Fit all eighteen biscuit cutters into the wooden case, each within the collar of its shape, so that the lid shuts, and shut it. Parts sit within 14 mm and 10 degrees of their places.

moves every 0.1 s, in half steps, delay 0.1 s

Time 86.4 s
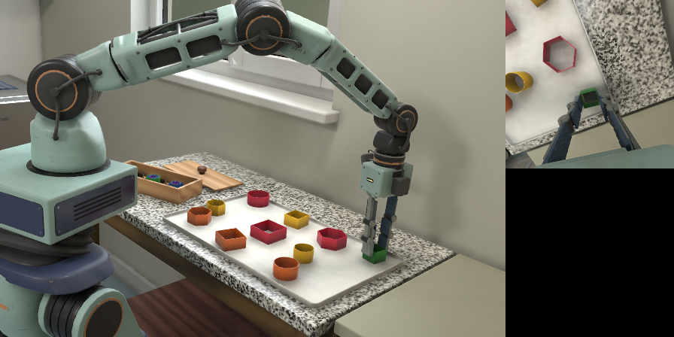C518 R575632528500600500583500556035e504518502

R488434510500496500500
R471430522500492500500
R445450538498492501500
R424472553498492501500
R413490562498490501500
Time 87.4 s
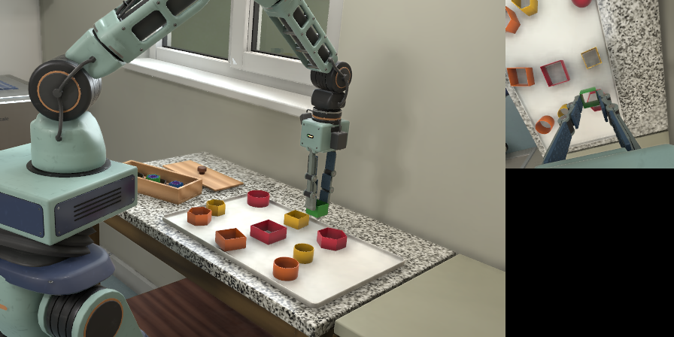C518 R543616551501600500574499567035e488493509

R411502562500492500500
R413500562501492502500
R412500563500492503500
R412500563500492503500
R413500562500490500500
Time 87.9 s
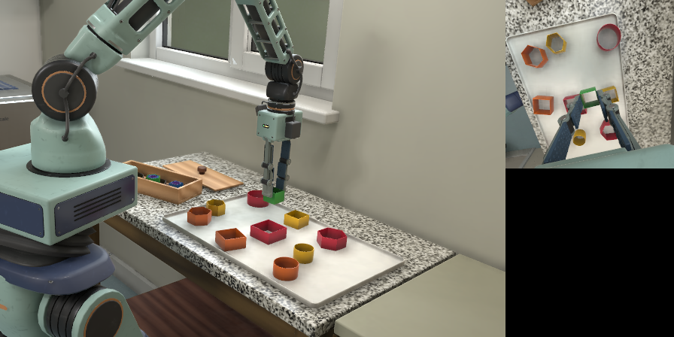C518 R519616569500600500569500573035e479486518

R412500560500490500500
R411500562501492502500
R413500562501492502500
R415500560500490500500
R412500560500490500500
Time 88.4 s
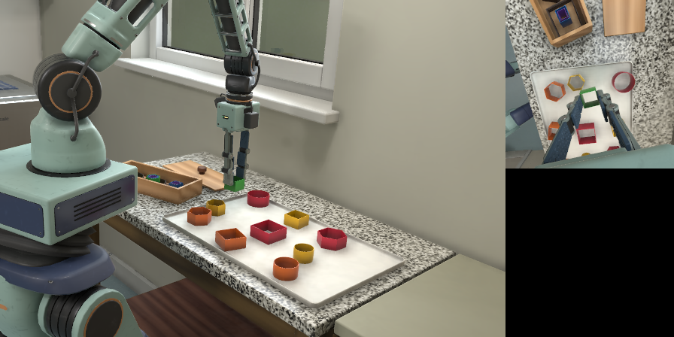C518 R495616586500600500562500578035e471482529

R412500563501492502500
R413500562501492502500
R413502562500490500500
R415502560500490500500
R420506557501494502500
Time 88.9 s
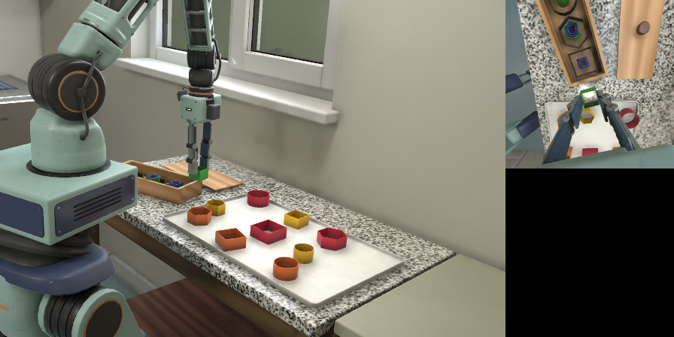C518 R471617603501600500555500584035e462483541

R432512546501496502500
R454518533
R477520519
R492516509
R497510503
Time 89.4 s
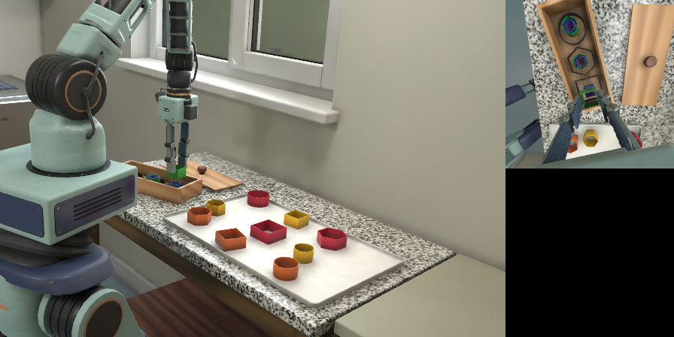C518 R457621613500600500553500585035e458486551

hold
hold
hold
R500510500500498500500
R500522500
R501534502
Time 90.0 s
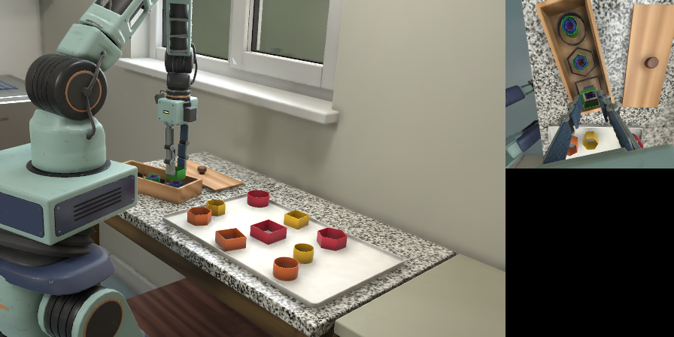C518 R457622613500600500552500585035e458488552

R500538500e513524518
R500536500
R500530500
R500518500
hold
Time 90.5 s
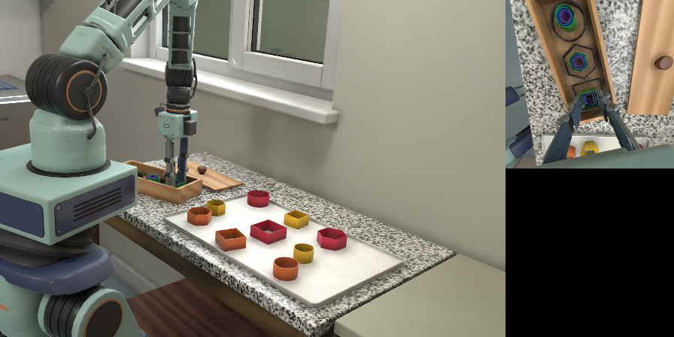C518 R457631613500600500552500586035e460493557

hold
R500504500500500500510
R500504500500500500506
hold
hold
